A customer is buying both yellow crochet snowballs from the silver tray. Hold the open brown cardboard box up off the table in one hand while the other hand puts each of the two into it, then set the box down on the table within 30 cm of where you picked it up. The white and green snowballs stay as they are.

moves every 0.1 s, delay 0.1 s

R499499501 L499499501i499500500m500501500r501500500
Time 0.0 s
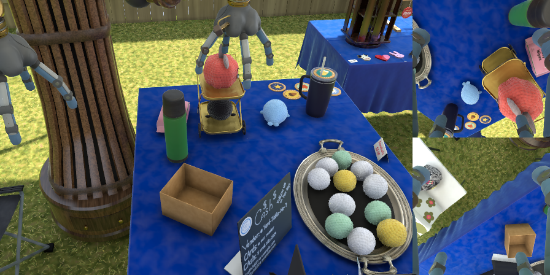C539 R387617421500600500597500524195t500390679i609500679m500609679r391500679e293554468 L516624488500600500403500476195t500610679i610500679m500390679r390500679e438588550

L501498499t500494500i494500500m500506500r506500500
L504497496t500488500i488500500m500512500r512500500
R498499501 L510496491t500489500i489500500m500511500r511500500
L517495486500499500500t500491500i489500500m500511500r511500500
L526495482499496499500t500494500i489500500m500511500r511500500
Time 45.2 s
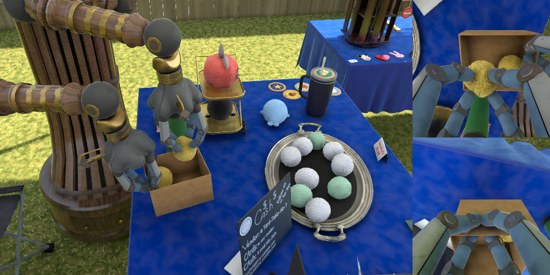C539 R454674415526597502544486589005t500488679i512500678m500512679r488500679e341619454 L478651431511599497454503411038t500529679i530500679m500472679r471500679e378575482

Rt498509495 L500532500e503520494
Rt498509495 L500529500e502519495
Rt498509495 L499527499e504517495
Rt498509495 L500524500e503516496
Rt498509495 L499521500e503515496
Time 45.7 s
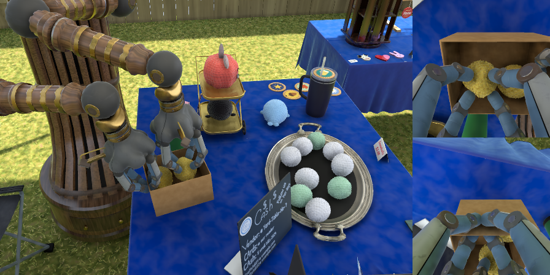C539 R454674415526597502544486589005t500488679i512500678m500512679r488500679e341619454 L478670430511599497454503411038t500529679i530500679m500472679r471500679e378586480

Rt498509495 L499516500499499499500t500501499i500500499m500500499r500500499e502512497
Rt498509495 L499511500t500505500i504500500m500495500r495500500
Rt498509495 L498505500500500500500t500507500i506500500m500492500r492500500
R499498501500500500500t498509495 Lt500506500i506500500m500492499r493500499
Rt498509495 L500499501t500504500r495500499
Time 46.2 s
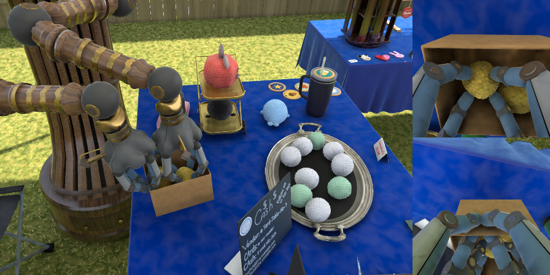C539 R454674415526597502544486589005t500488679i512500678m500512679r488500679e341619454 L478677429512599497455503411048t500534679i534500679m500467680r466500680e378589479

Rt498509495 Li502500500m500498500r498500500
Rt498509495 Lt500500499
Rt498509495 Lt500499500
Rt498509495
Rt498509495 L499496501
Rt498509495m505489494 L499491501
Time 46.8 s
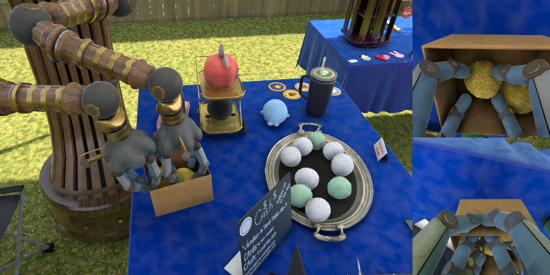C539 R454674415525597502544486589005t500488679i512500678m500512679r488500679e341619454 L478677429511599497455503411055t500537679i538500679m500462679r462500679e378589479

Rt498509495 L499482502
Rt498509495 L499473503e501488502
Rt498509495 L501466505e504483502
Rt498509495 L505462508500499500500t500499500i499500500m500501500r501500500e506482502
Rt498509495 L515468515501496501500t500498500i498500500m500502500r503500500e514486499
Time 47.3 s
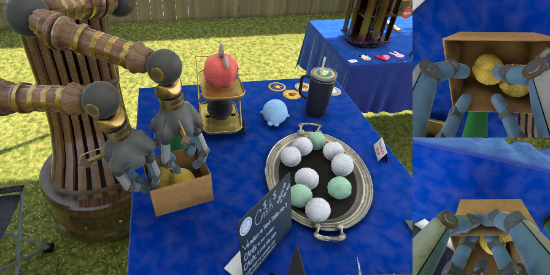C539 R454674415525597502544486589005t500488679i512500678m500513679r488500679e341619454 L479662431512599497455502411055t500537679i538500679m500463679r462500679e378580481

Rt498509495i491505495 L527479524501494502500t500496499i494500498m500506498r506500498e524491495
Rt498509495 L535490530501492503500t500497500i497500500m500503500r503500500e531496492
Rt498509495 L539496533502491503500t500499499i498500499m500502499r502500499e536499491
R499499502500501500500t498509495 L539499534502491503500t500496498i495500498m500505498r506500498e537500492
R500499503500503500500t498509495 L538500533502491503500t500499500i499500500m500501500r501500500e538502493
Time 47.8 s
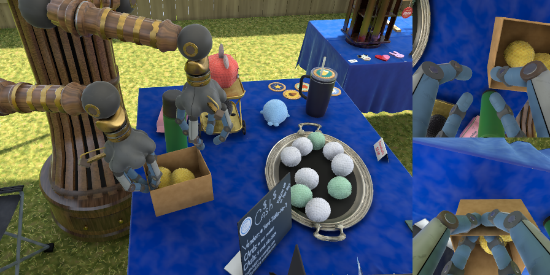C539 R455674415525597502544486589005t500488679i512500678m500513679r488500679e341619454 L495657445507600501467503406047t500533678i534500678m500467678r467500678e389576479

R502498505501506500500t498509495 L538502533502491503500t500497500i496500499m500504499r504500499e540505493
R504498507501509500500t498509495 L538505533501491503500t500496499i493500498m500507498r506500498e541507494
R505498509501512501500t498509495 L538508533501491502500t500501501i501500501m500499501r499500501e541508495
R507498511501515501500t498509495 L537510533502491502500e541509497
R508498512501517501500t498509495 L536513532502491502500e543512498
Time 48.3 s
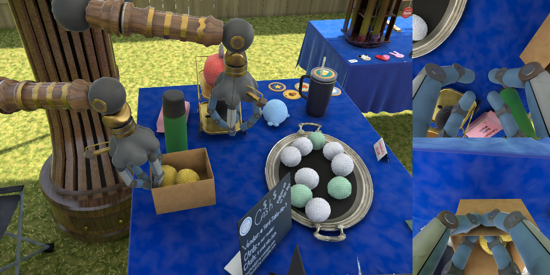C539 R457674418524597499559486580005t500488679i512500678m500513679r488500679e342619454 L517660463501600504483504401040t500530678i529500677m500471677r471500677e411577476

R507499512501518501500t498509495 L536515531502491503500e544513500
R507498512502518501500t498509495 L535516531501491503500
R508498513502517501500t498509495 L535519531501491502500
R508499512501517501500t498509495 L534521531501491502500e544519505
R508500511501518501500t498509495 L534521530501491502500e545517508
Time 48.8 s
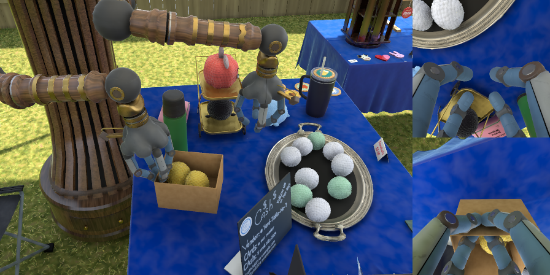C539 R462674424520598494584486553005t500488679i512500678m500513679r488500679e348618457 L538671481494600507502507400044t500532679i532500678m500468678r468500679e439585477

R508505512502517501500t498509495 L533521529501491502500e544518510
R507511512501516501500t498509495 L531523529502492502500e542521511
R505520508501512500500t498509495 L521524526501494501500e532519509
R502525504t498509495 L507524521500496500500
R498524501500501500500t498509495e503511504 L496520514500498500500
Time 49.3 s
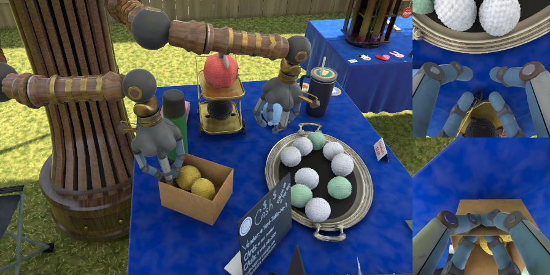C539 R466683429517598491594486531005t500488679i512500678m500513679r488500679e353622460 L552685495488599508515510402044t500532679i532500678m500468678r468500679e457594482

R498518501t498509495 L493512507
R498512501t498509495 L495506504
R499509501t498509495
R499506501t498509495
Rt498509495
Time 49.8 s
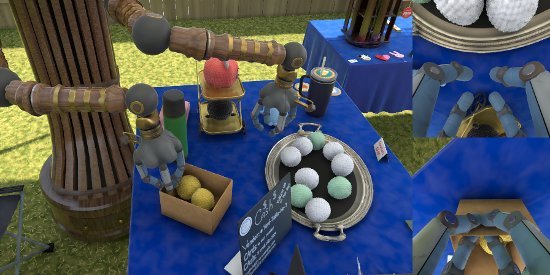C539 R466690429517598491594487531005t500488679i512500678m500513679r488500679e353626461 L550689497488599508515510402044t500532679i532500678m500468678r468500679e456596481

Rt498509495
Rt498509495m504488494
Rt498509495
Rt498509495
Rt498509495
Rt498509495 L499499500
Rt498509495
Rt498509495
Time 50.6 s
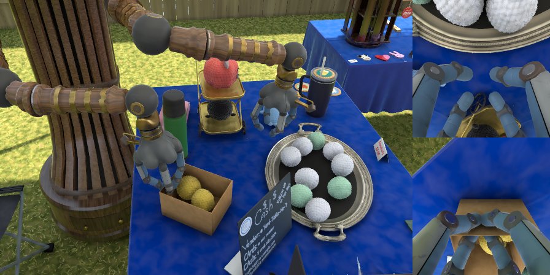C539 R466690429517598491594487531005t500488679i512500678m500512679r488500679e353626461 L550689497488599508515510402044t500532679i532500678m500468678r468500679e456596481

Rt498509495
Rt498509495
Rt499506496i493503496m503492495r508496495 L499499501
Rt500502499i498501499m501498499r503499499 L498503501
R499498501t500499500i501500500m500501500r499500500 L497508502
Rt500499500i502500500m500501500r499500500 L495516503
R499497501t500498500i502501500m501502500r498499500 L495521504e502513500
Rt500498500i503501500m501502500r498499500 L495521504e502513500
